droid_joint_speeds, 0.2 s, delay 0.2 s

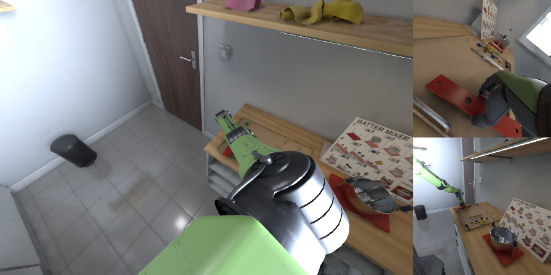R joints 35 32 28 -95 135, 382 -535 38, 0 0 -100, -94 -33 0, 54, tips 15 12 125, 24 81 126, 6 81 125, -10 41 58. Torso joints 836. Base. Head -41 53. Camera 107 -50 783, 46 -40 -80, -65 -76 0

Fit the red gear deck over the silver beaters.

[-0.04, 0.01, 0.11, -0.08, 0.00, 0.59, 0.000, 0.000, 0.000, 0.000, 0.000, 0.000, 0.000, 0.000, 0.000, 0.000, 0.000, 0.000, -0.003, 0.000, 0.000, 0.00, 0.00, 0.00]
